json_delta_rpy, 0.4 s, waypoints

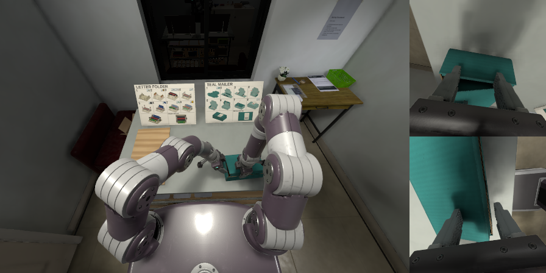R 356 -214 96, 11 0 -99, -99 -8 -11, 58. L 398 -125 73, 3 -48 -88, 100 7 0, 60. Base. Camera 16 -3 865, 61 -2 -80, -4 -100 0

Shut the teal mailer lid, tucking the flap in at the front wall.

{"right": {"position": {"x": -2.0, "y": 0.1, "z": -14.0}, "rotation": {"roll": -0.9, "pitch": 9.3, "yaw": -0.2}, "grip": 0.65}, "left": {"position": {"x": 0.0, "y": 0.0, "z": -4.0}, "rotation": {"roll": 0.0, "pitch": 0.5, "yaw": -0.3}}, "base": {"forward": -0.1, "left": 0.0, "turn_left": 0.0}}
